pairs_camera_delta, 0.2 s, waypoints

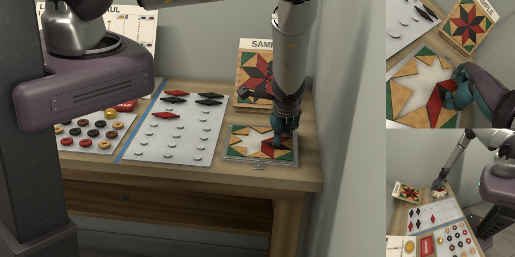R 220 33 1235, 1 88 47, 19 -46 87, 22, tips 17 21 107, 17 72 108, 6 44 74, -10 41 65, -22 39 59. Base. Camera 608, 0 -89 -46

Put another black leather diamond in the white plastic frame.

position x=+0 y=-1 z=+3 grip=+1 thumb thumb_x=+0 thumb_y=+0 thumb_z=+0 index index_x=+0 index_y=+0 index_z=+0 middle middle_x=+0 middle_y=+0 middle_z=+0 ring ring_x=+0 ring_y=+0 ring_z=+1 little little_x=+0 little_y=+0 little_z=+0 | base forward=+0 left=+0 turn_left=+0.0
